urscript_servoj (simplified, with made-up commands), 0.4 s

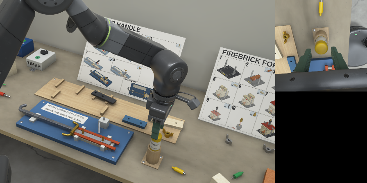R joints 76 47 72 0 61 49, 134 -573 139, 0 1 -100, -82 58 0, 43. Torso joints 471. Base. Camera -494 -298 772, 77 -24 -59, -23 -97 10
servoj([1.3278, 0.8223, 1.2504, 0.0009, 1.0723, 0.8571])
rq_move(155)
set_torso([0.471])
set_base([0.000, 0.000, 0.0000])

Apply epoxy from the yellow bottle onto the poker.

servoj([1.3277, 0.8318, 1.2551, -0.0007, 1.0553, 0.8576])
set_base([0.000, 0.000, -0.0001])
